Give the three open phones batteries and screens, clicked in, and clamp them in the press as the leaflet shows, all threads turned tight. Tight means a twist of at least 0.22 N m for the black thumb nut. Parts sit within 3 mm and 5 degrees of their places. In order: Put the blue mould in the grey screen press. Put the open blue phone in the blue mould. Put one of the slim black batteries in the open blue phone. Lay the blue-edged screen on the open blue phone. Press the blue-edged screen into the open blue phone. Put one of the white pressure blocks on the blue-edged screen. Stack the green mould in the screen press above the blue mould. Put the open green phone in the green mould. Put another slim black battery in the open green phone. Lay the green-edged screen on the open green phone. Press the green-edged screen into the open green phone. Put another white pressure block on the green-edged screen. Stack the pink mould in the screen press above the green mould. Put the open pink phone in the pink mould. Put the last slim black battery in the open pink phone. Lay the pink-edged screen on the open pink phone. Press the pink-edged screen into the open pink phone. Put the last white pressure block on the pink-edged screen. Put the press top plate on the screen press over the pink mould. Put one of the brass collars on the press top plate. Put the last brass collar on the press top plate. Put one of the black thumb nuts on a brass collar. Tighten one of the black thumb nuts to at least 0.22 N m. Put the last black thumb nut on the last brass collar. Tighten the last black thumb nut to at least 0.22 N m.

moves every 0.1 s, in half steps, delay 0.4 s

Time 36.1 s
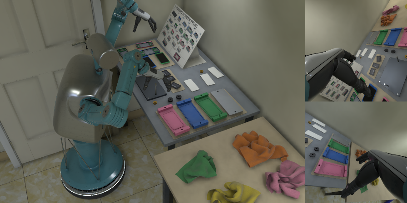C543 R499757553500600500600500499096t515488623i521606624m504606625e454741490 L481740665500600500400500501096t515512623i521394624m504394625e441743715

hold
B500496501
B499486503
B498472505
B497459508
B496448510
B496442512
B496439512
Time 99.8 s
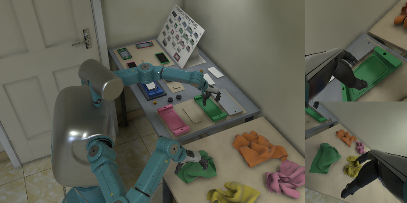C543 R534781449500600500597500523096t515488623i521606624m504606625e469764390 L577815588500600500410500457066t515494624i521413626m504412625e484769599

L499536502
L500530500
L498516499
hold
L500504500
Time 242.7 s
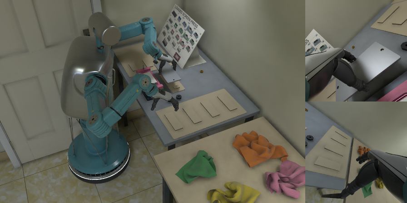C543 R508781541500600500600500504096t515488623i521606624m504606625e434763497 L514806653500600500408500461086t515503625i521402626m504402625e484761717

L454482480e481442471
L451492478e481448466
L447496476e484456461
L454502480e491474464
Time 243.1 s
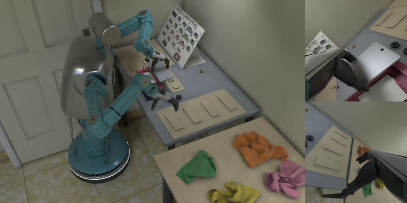C543 R508781541500600500600500504096t515488623i521606624m504606625e433763497 L502799648501600500408500461086t515503625i521402626m504402625e481745711

L470508485
L486508493
hold
L498498499
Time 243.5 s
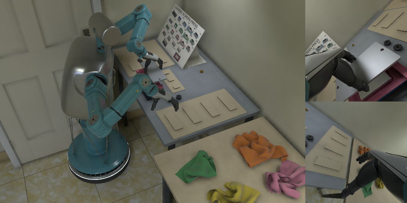C543 R508781541500600500600500504096t515488623i521606624m504606625e434764497 L492797643501600500408500461086t515503625i521402626m504402625e478734704

hold
hold
L500502500500498500500
L500504500
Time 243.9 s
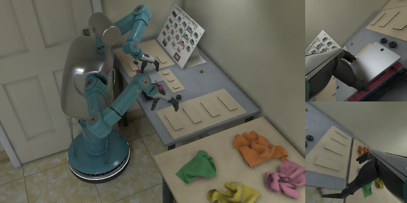C543 R508781541500600500600500504096t515488623i521606624m504606625e434764497 L487799641500600500408500461086t515503625i521402626m504402625e478733700

L500506500
L500506500
L500504500
L500504500
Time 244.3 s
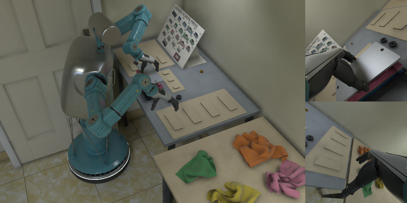C543 R508781541500600500600500504096t515488623i521606624m504606625e434764497 L487800641500600500408500460086t515503625i521402626m504402625e478733700

L500504500
L500504500
Lt502463499i500527501
hold
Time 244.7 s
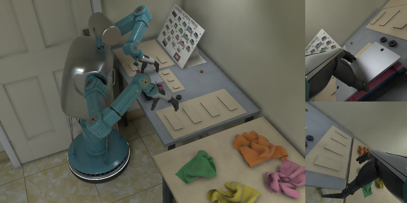C543 R508781541500600500600500504096t515488623i521606624m504606625e434764497 L487801641500600500408500460086t515503625i521402626m504402625e478734700

hold
L499510502
L499524502
L498530499
L498526499
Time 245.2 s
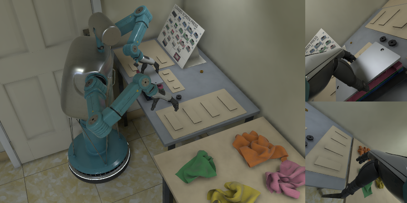C543 R508781541500600500600500504096t515488623i521606624m504606625e434764497 L487802641500600500408500460086t515503625i521402626m504402625e479735699

L498514499
hold
hold
L500502500t501481502i499513502m500507501
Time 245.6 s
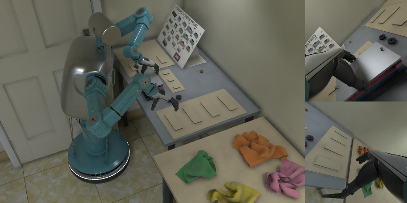C543 R508781541500600500600500504096t515488623i521606624m504606625e434764497 L487807641500600500408500460086t515503625i522402626m504402625e480737698

Lt500501500i500501500m500501500
Li500499500m500499500
Lt500501500i500499500m500498500
Lt500501500i500498500m500498500
Lm500498500
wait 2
L500498500
L500494500
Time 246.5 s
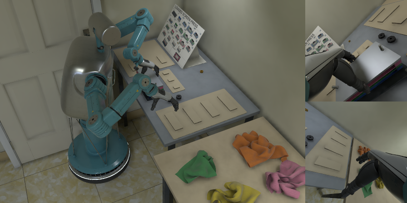C543 R508781541500600500600500504096t515488623i521606624m504606625e434764497 L487809641500600500408500460093t515507624i522399625m504399625e481738698

L500486500
L500480500i500499500m500499500
L500474500t500501500
L502470501
L502476501t500501500
L500488500t500501500
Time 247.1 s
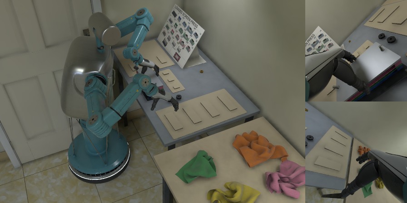C543 R508781541500600500600500504096t515488623i521606624m504606625e434764497 L487807641500600500408500460093t515507625i522399625m504398625e480737699

hold
hold
hold
hold
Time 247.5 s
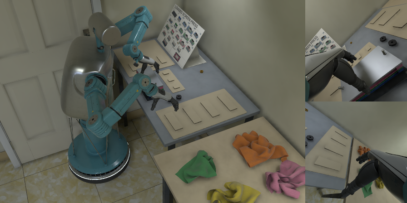C543 R508781541500600500600500504096t515488623i521606624m504606625e434764497 L487802641500600500408500460095t515508624i522398625m504397625e479735700

Lt500501500i500499500
Lt500502500i501498500m501498500
Lt500503499i502497499m502497500
Lm502497500
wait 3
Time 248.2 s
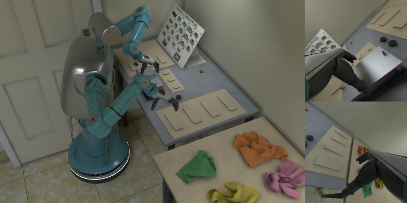C543 R508781541500600500600500504096t515488623i521606624m504606625e434764497 L487802641500600500408500460096t515510624i522396625m504397625e479735700

hold
L521498508t500491501i500505500m500505500
L543498517t500485501i500510500m500511500
L566498528t500485501i501509500m500511500e496510538
L581498534t500488500i501506499m500511500e495510542
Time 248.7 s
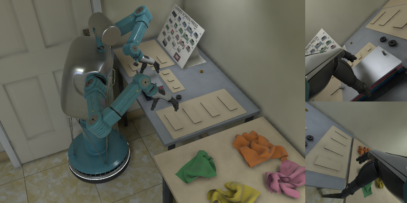C543 R508781541500600500600500504096t515488623i521606624m504606625e434764497 L487802641500600500408500460096t515512623i523397625m506394625e479735700

L592500539t500487500i500507499m500512500
L596504541t500487500i500510500m500512500
L598512542501500498500t500488500i500510500m500512500
L596518541t500492500i500511500m500512500
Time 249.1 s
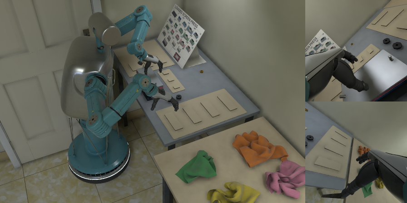C543 R508781541500600500600500504096t515488623i521606624m504606625e434764497 L498801645500600500408500460075t515497624i524408626m506405625e478737707

L594522540t500498500i500510500m500505500e505524518
L595526538t500498500i500505500m500505500e507526508
L595528538m500502499e510528503
L594528540t501491498i500504499m500506498
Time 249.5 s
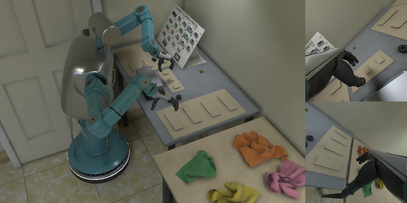C543 R508781541500600500600500504096t515488623i521606624m504606625e434764497 L515802653500600500408500460050t515483625i524417626m506419626e479741714

L594528540501502498500t500499500i500502500m500501500
L595530538i500501500
L596528536
L594526536t500502500e517532470
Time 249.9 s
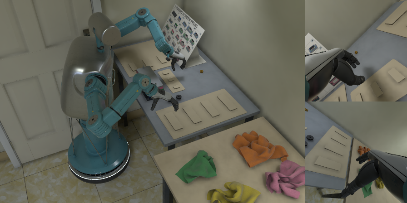C543 R508781541500600500600500504096t515488623i521606624m504606625e434764497 L535808661500600500408500460038t515479625i524426626m506426625e480747716

L586526534e518532464
L577522529e517534462
L558518522e512530466
L540512513
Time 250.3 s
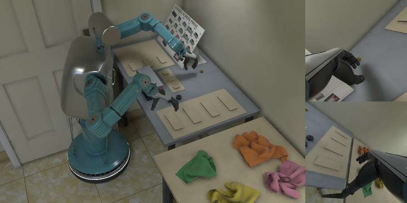C543 R508781541500600500600500504096t515488623i521606624m504606625e434763497 L555813670499600501408500461035t515478624i524428626m506428625e483755714

L522506504
hold
hold
hold
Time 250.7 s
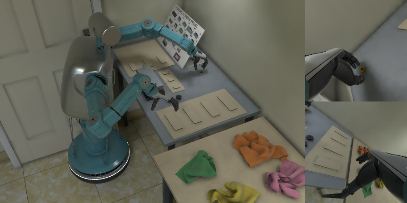C543 R508781541500600500600500504096t515488623i521606624m504606625e434764497 L571818677499600501408500461036t515479624i524428626m506428625e487762706

hold
hold
L501498498
hold
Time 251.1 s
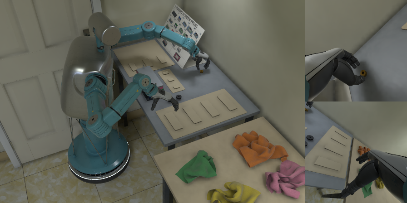C543 R508781541500600500600500504096t515488623i521606624m504606625e434764497 L574819678500600501408500461036t515479624i524428626m506428625e487763704

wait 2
L499516502499502502500
L498532504
L498536504
L499530502
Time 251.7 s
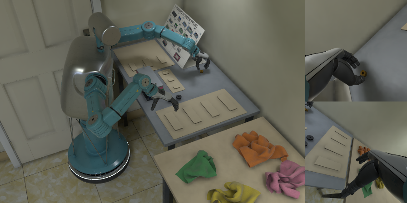C543 R508781541500600500600500504096t515488623i521606624m504606625e434764497 L574819677500600501408501461036t515479624i524428626m506428625e487763704

hold
L500506500
hold
hold
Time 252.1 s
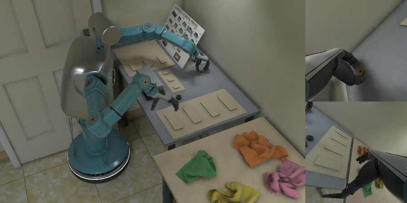C543 R508781541500600500600500504096t515488623i521606624m504606625e434764497 L574824678500600500408500461036t515479624i524428626m506428625e488766704

Lt500494500i500506500m500505500
Lt500489500i500511500m500511500
Lt500488500i500513500m500512500
Lt500499500i500502500m500501500
Lt501495499i499503499m500502499
Lt501490497i499504498m500504498
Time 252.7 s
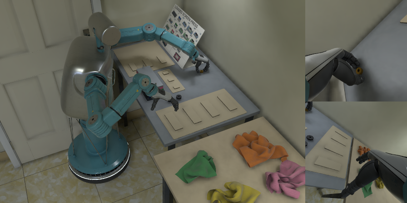C543 R508781541500600500600500504096t515488623i521606624m504606625e434764497 L574826678500600500408500461030t515476624i524431626m506430625e488767704

Li499506498
Lt500494498i500505499
Lt500493498
L500496500
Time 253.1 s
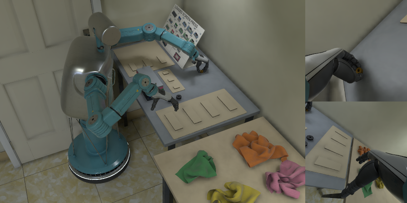C543 R508781541500600500600500504096t515488623i521606624m504606625e434764497 L574826678500600500408500461018t515470624i524438626m506437625e488767704

L500488500t501492498
L500476500m500504499
L500466500
L500460500
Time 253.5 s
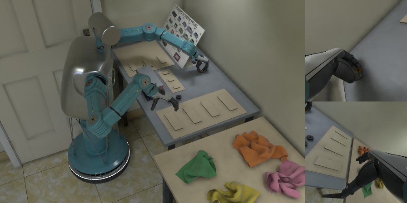C543 R508781541500600500600500504096t515488623i521606624m504606625e434764497 L574826678500600500408500461014t515468624i524439625m506438625e488767704

L500466500
hold
hold
hold
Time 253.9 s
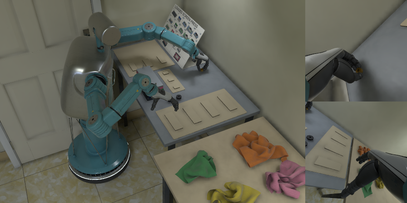C543 R508781541500600500600500504096t515488623i521606624m504606625e434764497 L574822678500600500408500461014t515468624i524439625m506438625e487765704

L500500500
B500499500
B499495501
B497487503
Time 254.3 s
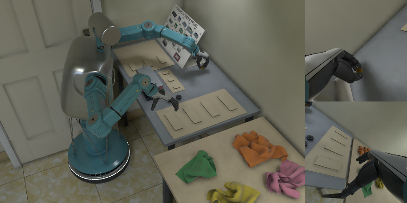C543 R508781541500600500600500504096t515488623i521606624m504606625e434764497 L574817678500600500408500461014t515468624i524439625m506438625e487763704

B494476506
L499498497 B492467508
B490459510
B488452512
B487445514
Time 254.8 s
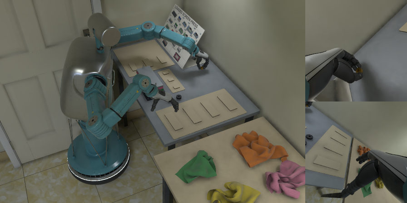C543 R508781539500600500600500505096t515488623i521606624m504606625e434764494 L573817675500600500408500461014t515468624i524439625m506438625e487763702

B486440515
B485437515
B484435516
B484434516
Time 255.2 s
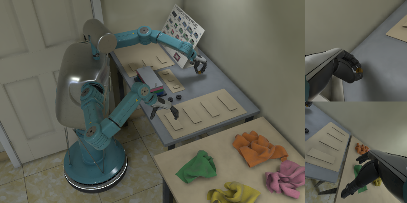C543 R507781521500600500600500508096t515488623i521606624m504606625e435764473 L567817660500600500410500457014t515468624i524439625m506438625e479763683

B485434516
B486437515
Lt502492498m500505498 B486441515
B487446514
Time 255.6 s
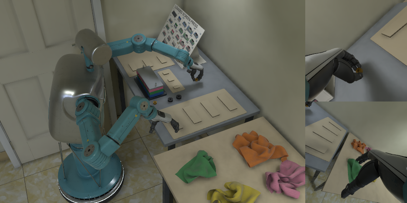C543 R506781501500600500599500513096t515488623i521606624m504606625e436764453 L560817643500600500411500454014t515468624i524439625m506438625e473763665

B488451512
B490459510
B492467508
B494476506
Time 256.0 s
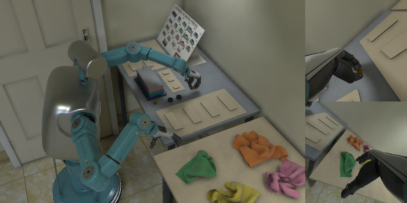C543 R507781479500600500599500517096t515488623i521606624m504606625e439764428 L555817623500600500414500450014t515468624i524439625m506438625e466763641

B496485503
hold
hold
hold
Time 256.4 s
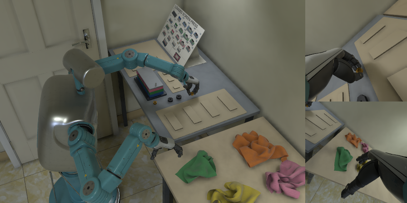C543 R508781465500600500598500520096t515488623i521606624m504606625e442764411 L551817611500600500415500447014t516468624i524439625m507438625e462763624

hold
hold
hold
L496498503
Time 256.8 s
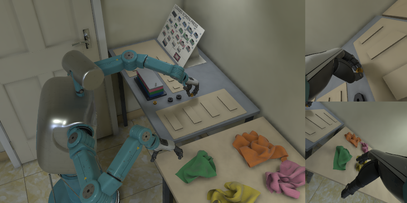C543 R508781464500600500598500520096t515488623i521606624m504606625e442764407 L551817609500600500415500447014t516468624i524439625m507438625e461763621

L482492513
L465484525500502500500
L454476535500504500500
L447476539500504500500
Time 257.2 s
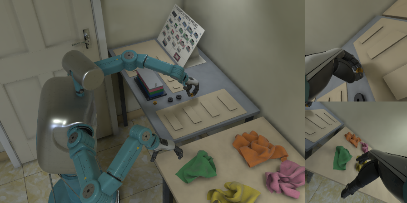C543 R508781464500600500598500520096t515488623i521606624m504606625e442764407 L551817609500600500415500447014t516468624i524439625m507438625e461763621

L445474539500504500500t501490497i499505498
L445474539499504502500t501489497i498506498m499506497
L446474540499504502500t501488497e447478556
L446474540499504502500
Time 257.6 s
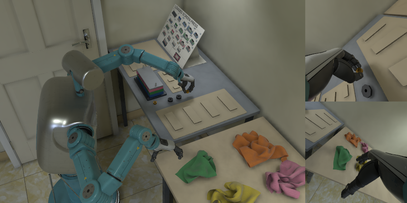C543 R508781464500600500598500520096t515488623i521606624m504606625e442764407 L542813616500600501414501449014t516468624i524439625m507438625e454759634

L445474539499504502500
L444474541499504502500
L446476542
L446478542500504500500t500490497i500505498m500504498
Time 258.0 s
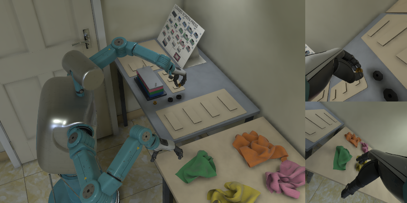C543 R508781464500600500598500520096t515488623i521606624m504606625e442764407 L532808623500600501413501451014t516468624i523439625m506439624e446756644

L444480541t500492498i500504499m500503499
L444484541499504502500
L444486541499504502500e441502533
L441488542499504502500e434506530
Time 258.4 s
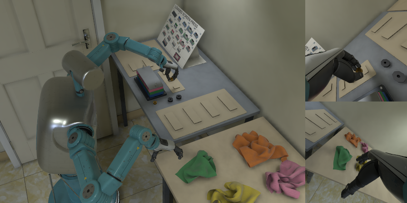C543 R508781464500600500598500520096t515488623i521606624m504606625e442764407 L520803632500600500412500453014t516468624i523439625m506439624e434754654

L441490542500504500500e435512528
L443490543500504500500e437516524
L443490543e437514520
L443490543499504502500
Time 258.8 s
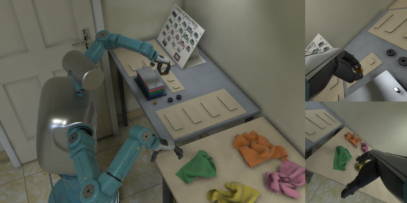C543 R508781464500600500598500520096t515488623i521606624m504606625e442764407 L508799641500600500410500456014t515468624i524439625m506438625e421755662

L441490542
L443490543502504501500
L444494541502504501500
L447498539499504502500
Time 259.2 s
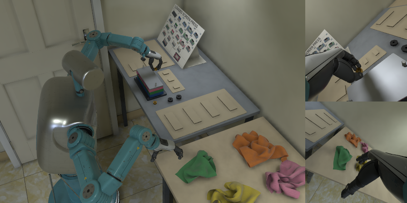C543 R508781464500600500598500520096t515488623i521606624m504606625e442764407 L495797650501600500409500458014t515468624i524439625m506438625e407758668

L461506530
L474514521
L487512509
hold
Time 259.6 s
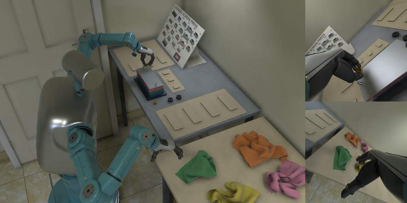C543 R508781464500600500598500520096t515488623i521606624m504606625e442764407 L483796658500600500408500461014t515468624i524439625m506438625e394763670

hold
hold
hold
hold
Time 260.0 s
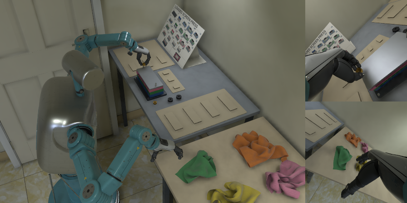C543 R508781464500600500598500520096t515488623i521606624m504606625e442764407 L478798662500600500408500462014t515468624i524439625m506438625e387767671

L501500503
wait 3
L496504504501502498500
L492506507
L493508505
